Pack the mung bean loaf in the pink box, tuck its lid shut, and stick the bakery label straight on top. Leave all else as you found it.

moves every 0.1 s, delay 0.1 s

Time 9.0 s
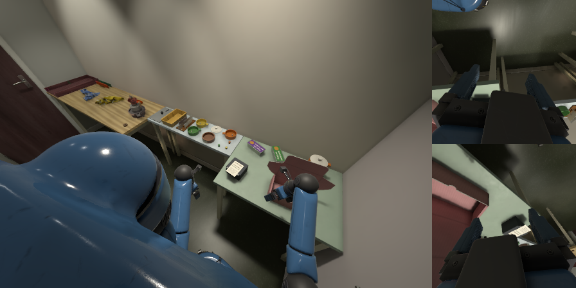C546 R575675332485596525407495463094e562647245 L466689345500599515429489570094e466654259

hold
B501501498
B505503493
B511506485
B516509477
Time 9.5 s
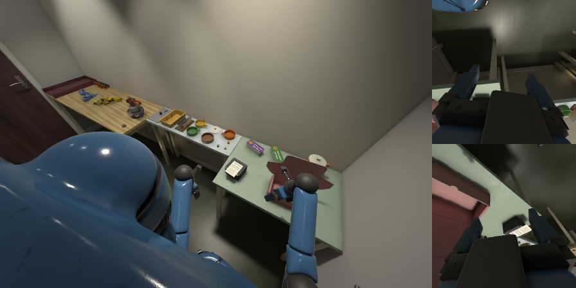C545 R575674332485596525407495463094e562647246 L466689345500599516429489570094e466654259

B521511471
B525513465
B529515459
B532517454
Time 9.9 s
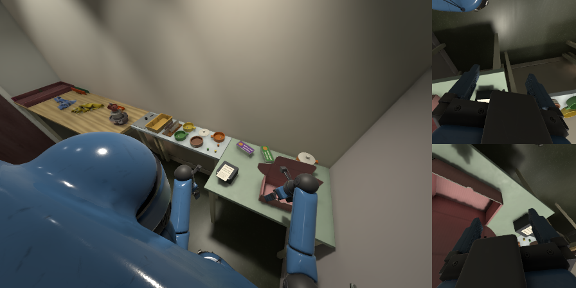C546 R575675332485596525407495463094e562647244 L466689345500599515429489570094e465654257

B534518451
B536519448
B538519446
B538519446
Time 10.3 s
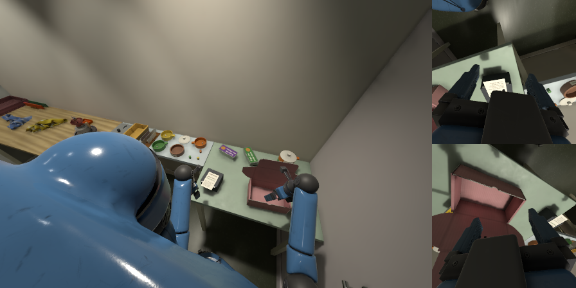C545 R575675332485596525407495463094e562647244 L466689345500599515429489570094e465654256

B538519446
B537519447
B536518449
B533517453
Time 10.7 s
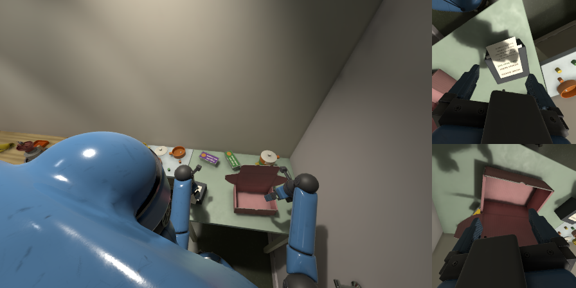C546 R575675331485596525407495463094e562647244 L466689344500599515429489570094e465654256

B529516457
B526514462
B522512469
B518510475
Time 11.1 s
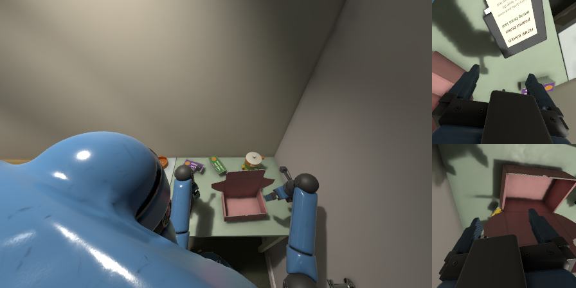C546 R575675331485596525407495463094e562647244 L466690344500599515429489570094e465654257

B512507482
B507504489
hold
hold
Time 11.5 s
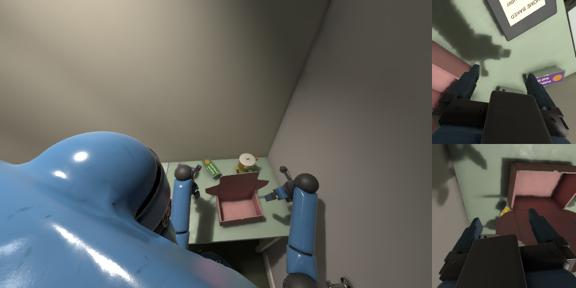C546 R575675331485596525407495463094e562647244 L466690344500599515429489570094e465654258

hold
hold
hold
hold
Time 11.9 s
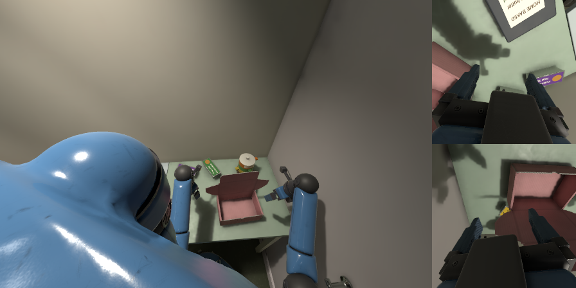C545 R575675332485596525407495463094e562647246 L466689345500599516429489570094e466654259

hold
hold
hold
R500499499500499500460 L500500500500501500490
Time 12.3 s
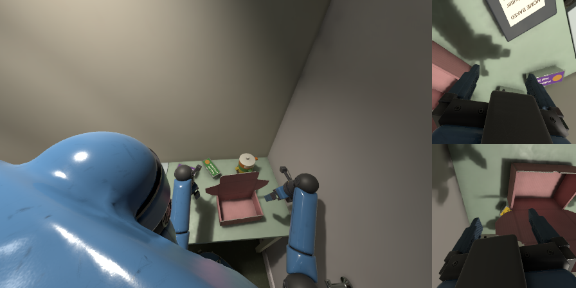C546 R575675332485596525407495463094e562647245 L466689344500599515429489570094e465654259

R499499500501495499460 L502501506500506502500
R499500500502488497460 L505503515499514504500
R498500501504477494500 L509506527498526507500
R497500501505467492460 L512509538498536509500
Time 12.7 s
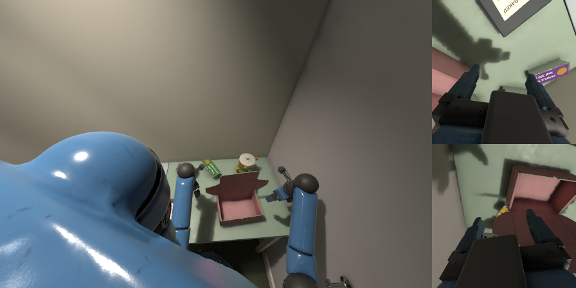C545 R575675332485596525413499450078e562647245 L468690349498599515442487580094e465655263

R496499501506462491460 L515510544498541510500
R496499501507460490460 L517509545499542510500
R496499500507458490466 L519509545499542511500
R496499500507458490500 L522508545499541511500
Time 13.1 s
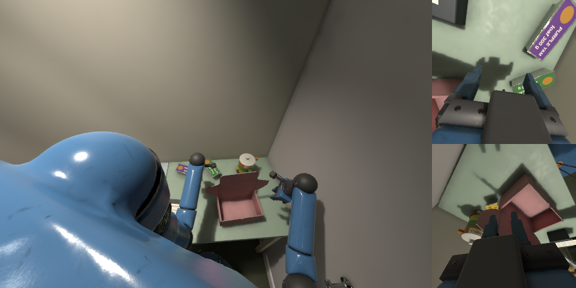C546 R573674332484595525456516411021e562647245 L475695368491599515502485599084e467655280

R496499500507458490500 L525508544499540510500
R496499500508458489500 L526508544499539509500
R496499500508459490500 L527508543499537509500
R495499500507459490500 L526507540499533508500
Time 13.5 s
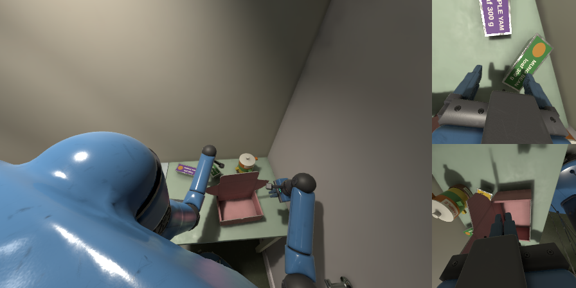C546 R571674332483595526521529407007e561647245 L486699388486597519560493580084e472652298

R495498501507458490500 L520505529499525506500
R496498501508458490500 L512502518500516504500
R495499500508458490500 L506500508
R495499500508458490500 L501500502501502500500
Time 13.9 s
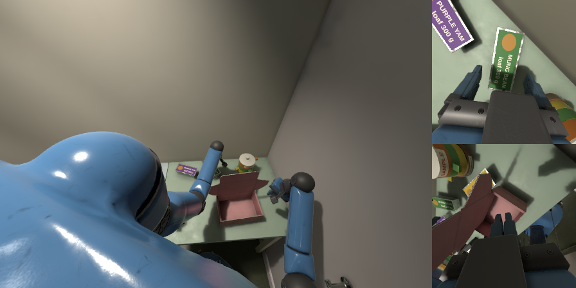C546 R569674332481595525576530442007e561647245 L493701400485596522583500556084e477647310

R495498500508458490500
R495498500508459490500 L499500499
R495499501508459490500
R496499501508459490500
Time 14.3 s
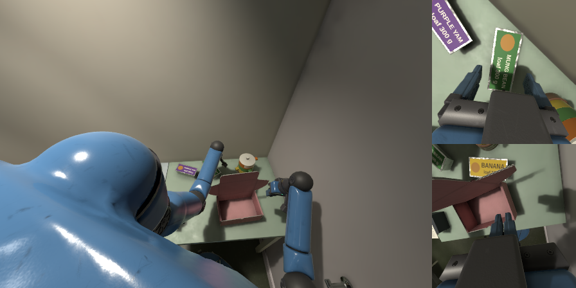C546 R567673333480595525598520502007e561646246 L493701400485596523583500555084e478647310

R496499501508460490500
R496498501507464491500
R497498500505473493500
R498499500503483496500
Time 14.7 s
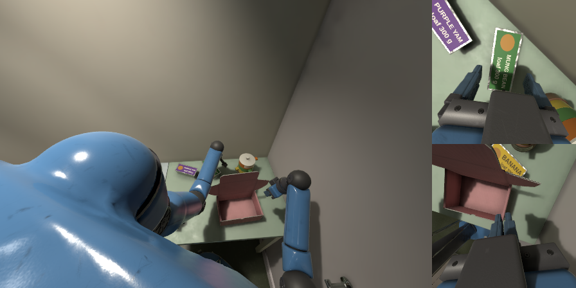C546 R565673333480595523582504557007e560646247 L493701400485596523583500555084e477647310

R499500500502492498500
hold
hold
hold
L499505501
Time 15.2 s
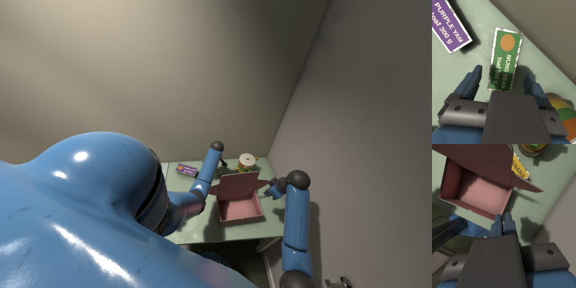C546 R565673333480595524576500565007e560646247 L493701400485596523583500555084e478647310

L498512503
L497523505499499500500
L496530507
L496530507
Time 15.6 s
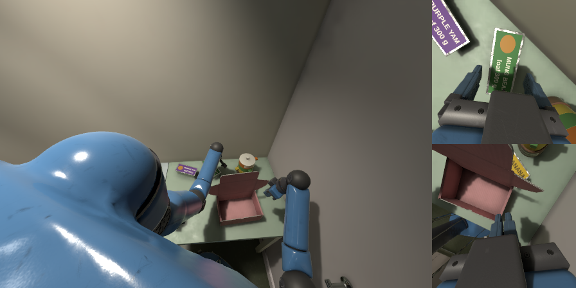C546 R565673333480595524576500565007e560646247 L493707401485596523583500556084e478646312

L496526506
L496522505
L497518504
L498512503
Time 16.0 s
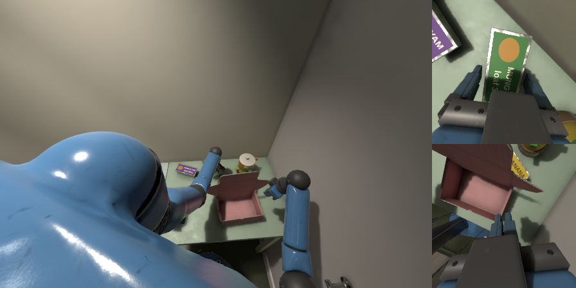C546 R565673333480595524576500565007e560646247 L491719404485596522583500556084e478644316

L499507501
L499503501
hold
L500499500
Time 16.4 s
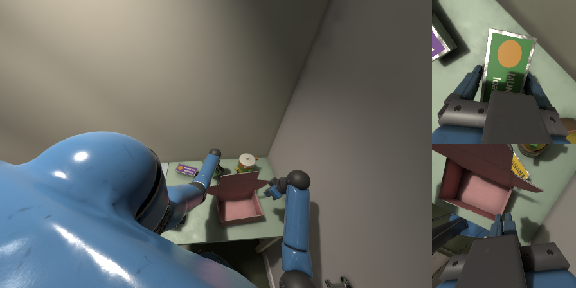C546 R565673333480595524576500565007e560646247 L490723405485596522583500556084e478642318

hold
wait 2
L500500499500500500497
hold
L500499500
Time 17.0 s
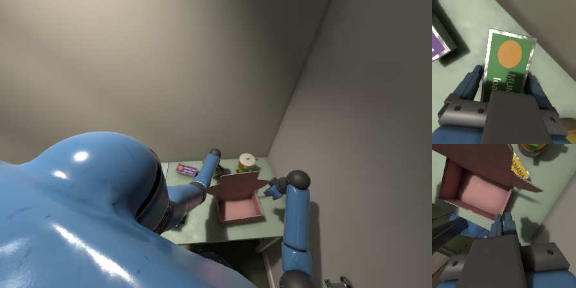C546 R565673333480595524576500565007e560646247 L490723405485596522583500556084e478643318

hold
L500499500500500500497
L500500500
L500500500500500500497
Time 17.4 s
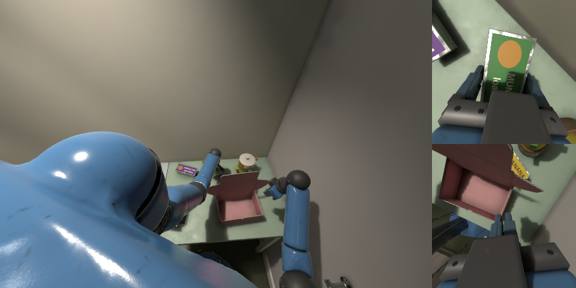C546 R565673333480595524576500565007e560646247 L490723405485596522583500556078e478643318

hold
L500500500500500500497
hold
L500500500500500500497
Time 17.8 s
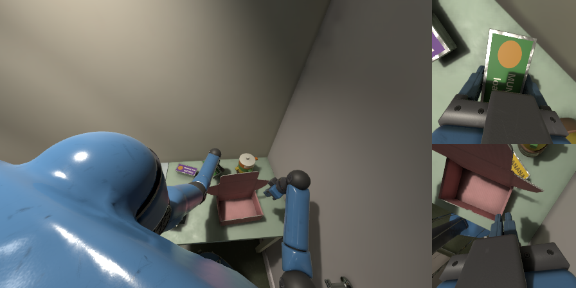C546 R565673333480595524576500565007e560646247 L490723405485596522583500556071e478642319

hold
L500497499
L500492499500500500497
L501482499
R500499499 L502472498
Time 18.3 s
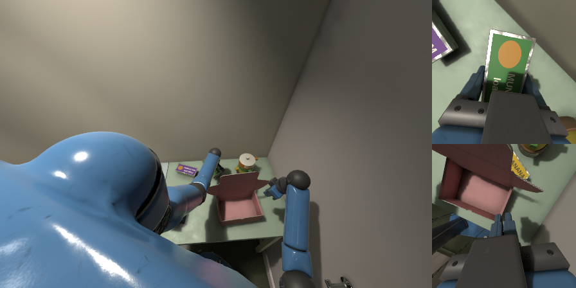C546 R565673333480595523576500565007e560646246 L490721405485596522583500556070e478643317

L502465497
L503462496501501500500
L506460495502503500500
L510458492503506500500
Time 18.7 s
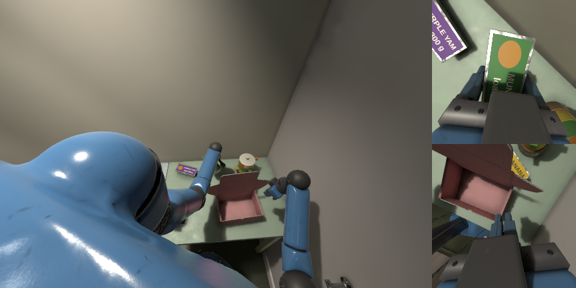C546 R565673333480595524576500565007e560646247 L492706403485596524584499555070e478645314

L514455491505510499500
L517454488507512499500
L518452487508513499500
L519451487508513499500
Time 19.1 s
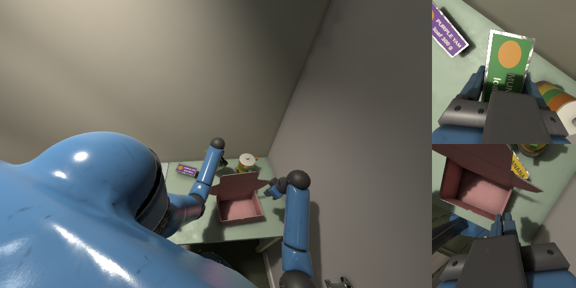C546 R565673333480595523576500565007e560646247 L498686399491594534591494541070e477648306

L520452487508513499500
L520452488508513499500
L519452488508513499500
L520452487508514499500
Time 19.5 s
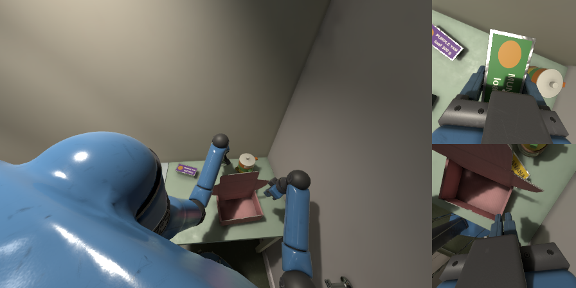C546 R565673333480595523576500565007e560646247 L506665393500589546597489521070e478650302

L520452487508514499500
L520451487508513499500
L520453486508514499500
L520458484507515500500
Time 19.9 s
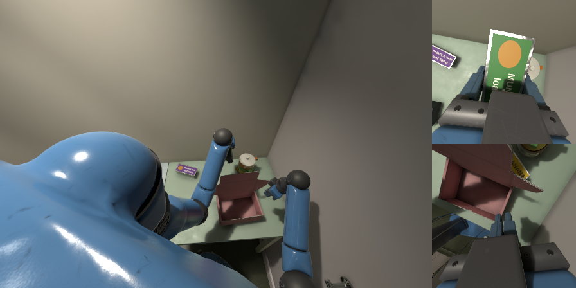C546 R565673333480595523576500565007e560646247 L515644387512583555599486499070e480649302

L518464481506516500500
L516471477506517501500
L515479472505519502500
L513487468504520503500
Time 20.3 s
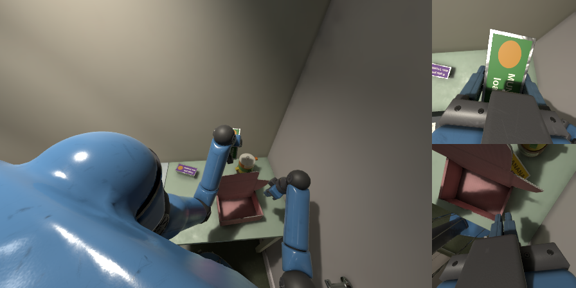C546 R565673333480595523576500565007e560646247 L523629378526577558595489472070e483648303

L511495465504522505500
L510503461503523506500
L509511458502524507500
L507518455502526508500
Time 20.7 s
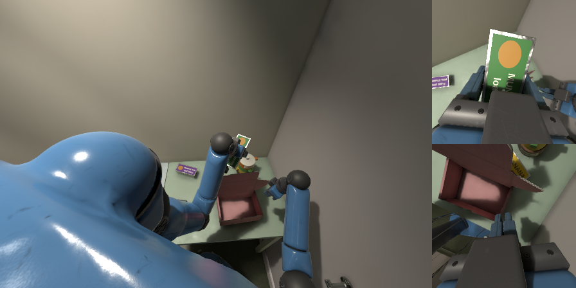C546 R565673333480595523576500565007e560646247 L528629362538577551581498442070e482650298

L505524455501526508500
L505528457500524508500
L505531462499521508500
L505534468498519508500
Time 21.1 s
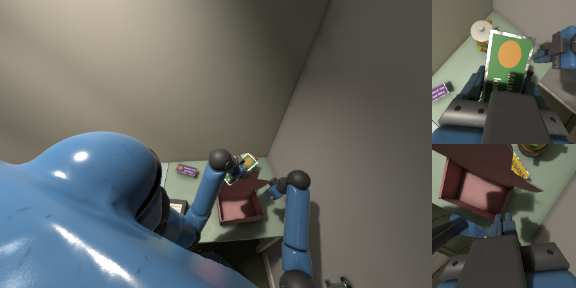C546 R565673333480595523576500565007e560646247 L531640343545582536554508416070e474654285

L504538474498517508500
L504541478497514507500
L504543483496511507500
L504546489495509507500
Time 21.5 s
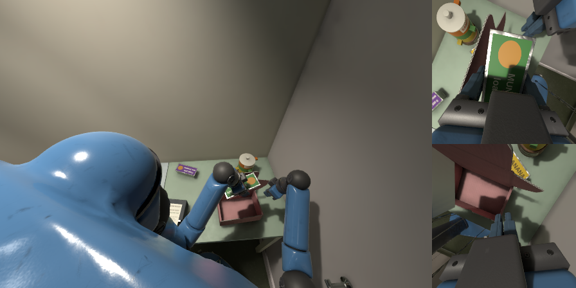C546 R565673333480595524576500565007e560646247 L533658332542588522531509405070e466655274

L504548494495507507500
L504550496495506507500
L504549497495505507500
L504547498495504507500
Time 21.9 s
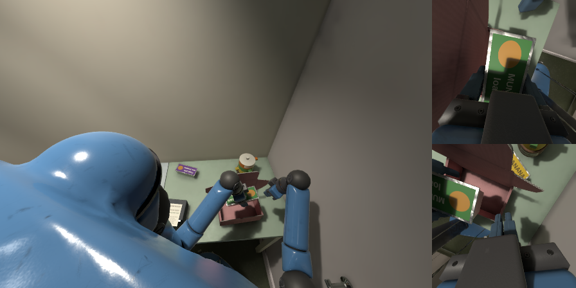C546 R565673333480595524576500565007e560646247 L535680329534594511519504402070e463655271

L503538499496504505500
L501525499498503503500
L500513499499501502500
hold
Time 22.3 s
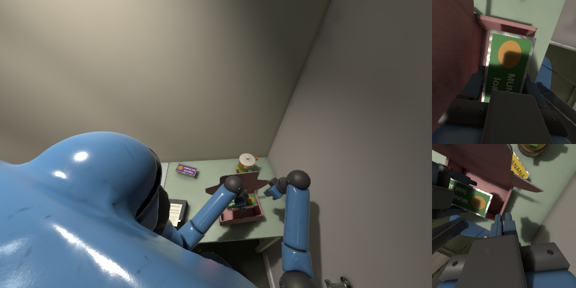C546 R565673333480595523576500565007e560646247 L536695329527596504514500401070e463655271

hold
hold
hold
L501499500
R501499500 B500499502
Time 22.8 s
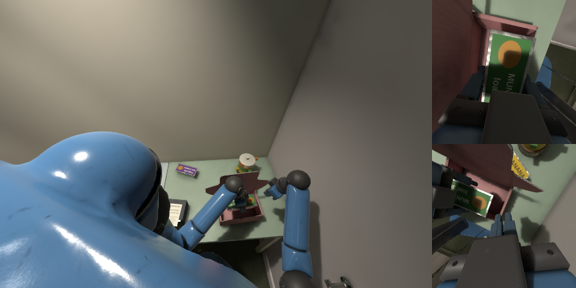C546 R565673333480595524576500565007e560646247 L536696329527596504514500401070e464655272

R502499499500501500500 L502499500500501500500 B499499504
R504500499 L503499500 B498498505
R505500499500501500500 L504498500500502500500 B498498506
R505499499500502500500 L505498500500502500500 B498497509
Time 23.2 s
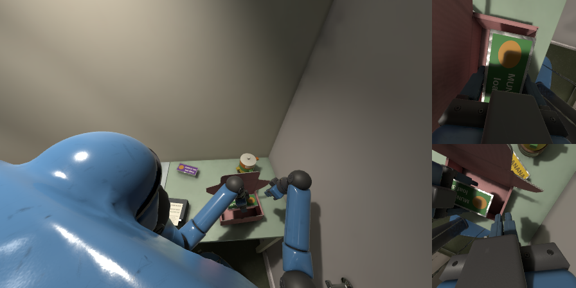C546 R566673333480595524576500564007e560646247 L537696329527596504513500401070e465655272

R507499498500503500500 L507499501500502500500 B497497511
R508500499500503500500 L508499502500502500500 B497496512
R509500498500502500500 L508498502500503500500 B497495513
R510499498500503500500 L509499501500503500500 B496495515
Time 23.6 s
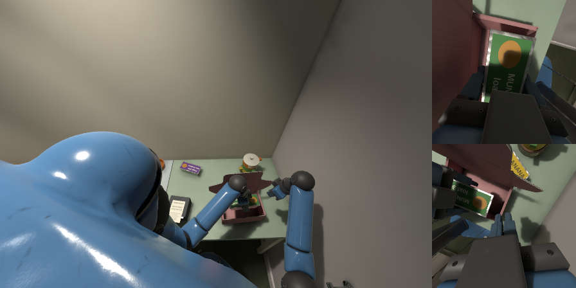C546 R569673333481595524579500561007e561646246 L540696330527596503510500400070e467655275

R511500498500503500500 L511499501500503500500 B495495516
R511500497500503500500 L511498501500504500500 B495494517
R511499497500504500500 L511499501500504500500 B495493518
R512499497500504500500 L512499501501504500500 B495493520
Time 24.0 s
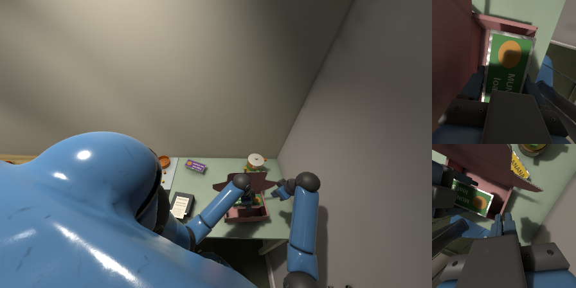C546 R574673332482595525582500558007e563646246 L545696330527596501504500400070e470655278

R514500497500504500500 L513499501500504500500 B495493521
R514500497500504500500 L514498501500504500500 B495493521
R514500496500505500500 L514498501500504500500 B494493522
R514500495500505500500 L514499500500505500500 B494492523
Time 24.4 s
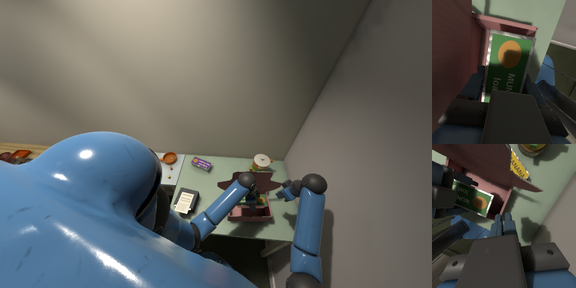C546 R580673331483595526585500552007e564646245 L551696331527596500498500400070e474655281

R514499495500505499500 L514499500500505500500 B494492523
R514499495500505499500 L515498500500504499500 B494492523
R514500495500505500500 L515498499500505499500 B493492524
R515500494500504500500 L515499499500505500500 B493492524
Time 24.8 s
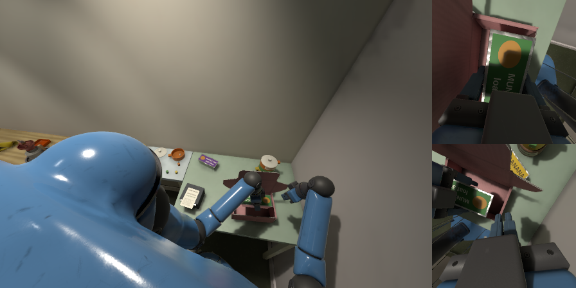C546 R586673329486595527589500545007e566646244 L558696331527596497491500400070e479654285

R515499494500504500500 L515499499500504500500 B494492524
R514499494500505500500 L515498499500505500500 B494492524
R514500494500505500500 L514499498500505500500 B494492524
R513500494500505500500 L514499498500504500500 B494492522
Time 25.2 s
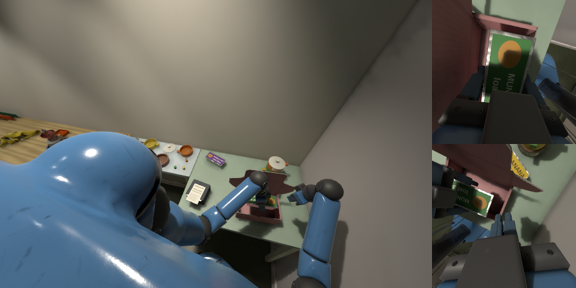C546 R593673326488595528592500539007e568647243 L564696331527596495483500401070e485652288

R513499493500505500500 L514499498500504500500 B494492522
R513499493500504500500 L514498498500505500500 B494493522
R512500494500504500500 L512498497500504500500 B495493521
R511500494500504500500 L512498498500504500500 B495493519
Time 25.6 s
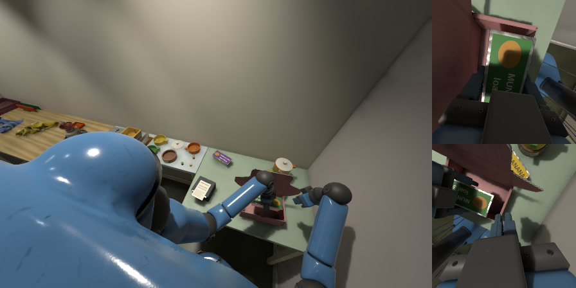C546 R599672323490595529595500532007e569647241 L571696330526596493476500403070e489651290

R510500494500504500500 L512499499500504500500 B495493519
R510500494500504500500 L511499498501503499500 B495494518
R509499494500503499500 L509499497501503499500 B496495516
R508499495500502499500 L508498497500503500500 B496495515
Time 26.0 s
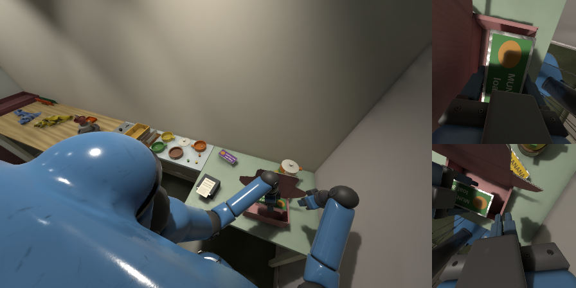C546 R603673321491595530596500527007e570647240 L576696329526596493471501404070e493649291

R507500495500503500500 L508498498500503500500 B496495514
R507500496500503500500 L507499499500503500500 B496496512
R506499496500502500500 L506499498 B497497510
R504499497 L506499498500501500500 B498497509
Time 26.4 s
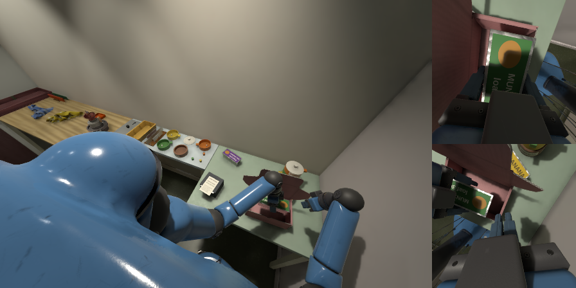C546 R607673319493595530597500523007e571647239 L579696328526596491467500406070e496648292

R503500497500501500500 L504499499500501500500 B498497508
R503500498 L503498499500501500500 B499498506
R502500498500501500500 L502498499500501500500 B499499504
R501499499
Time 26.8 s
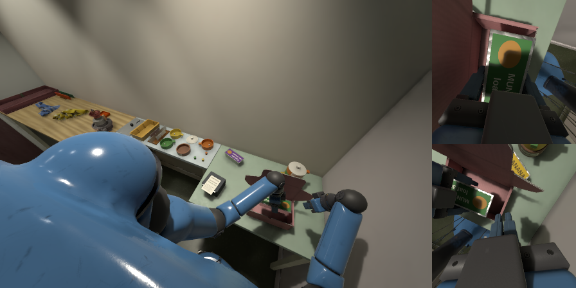C546 R608673318493595530598500522007e571647239 L581696328526596491465500406070e497647293

hold
hold
hold
L501507502
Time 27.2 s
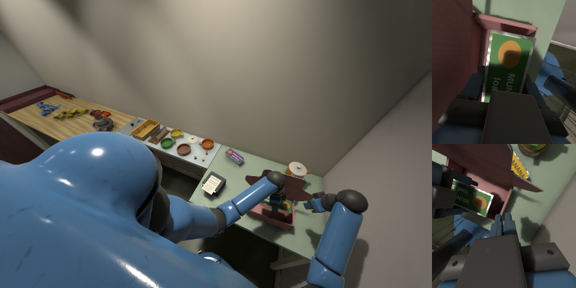C546 R609672318493595530598500521007e572647238 L581696328526596491465500406070e498647292

L502517504
L502528505
L502535505
L501538503
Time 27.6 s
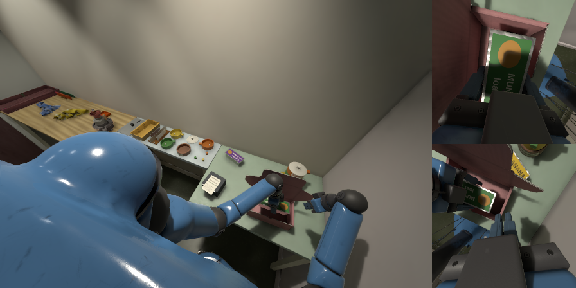C546 R609672318493595530598500521007e572647239 L582706330525596491465500406070e498647293

L500536501500500500500
L500527500
L500517500
L500509500
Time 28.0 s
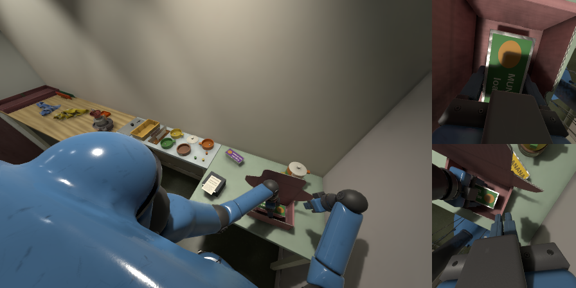C546 R609672318493595530598500521007e571647238 L582720330525596490465500406070e501645295

L499505499
hold
hold
L500500500
hold
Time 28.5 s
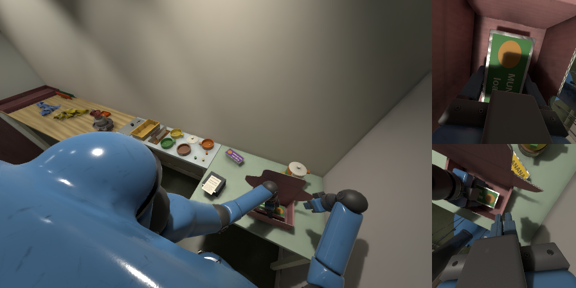C546 R609672318493595530598500521007e572647239 L582722330525596491465500406070e501645295

hold
R497497503503499501500 L500500500500500500512
R492493507507498502500
R486487513513497503500 L499495500
R480481519519496503500 L499489499
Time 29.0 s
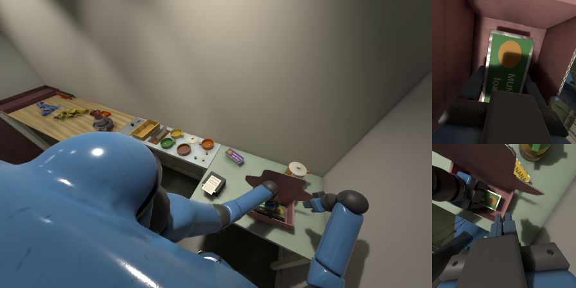C546 R607671319491593535597500523007e571648238 L582722330526596491465500406070e502645295

R476477522522496504500 L498478499
R475475522524495505500 L497470499
R475474522524495506500 L495465500
R475474523524495506500 L492464499500500499500
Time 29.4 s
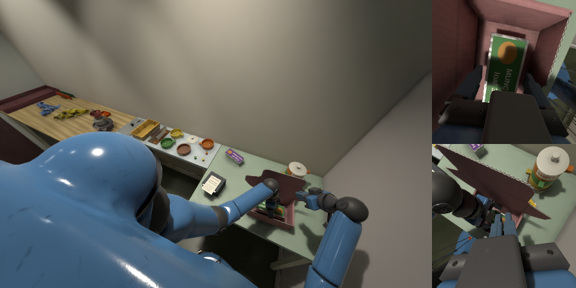C546 R597662328483577561596498529007e567651232 L582713330526596491465500406082e499646294

R475476524524496506500 L483469497501501495500
R476476525524499507500 L472476495502501491500
R476477526523501509500 L463484494503501489500
R477478527522503510500 L459491492503501488500
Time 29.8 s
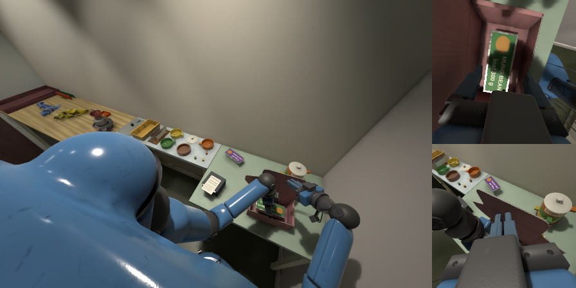C546 R586651339474549583595496532007e563652227 L574700329533594492465505407082e488651289

R479480527521504511500 L459501489502501488500
R483484524519505511500 L462509488501501488500
R489489518514504508500 L472514489501501490500
R494494511508502505500 L484517492501501493500
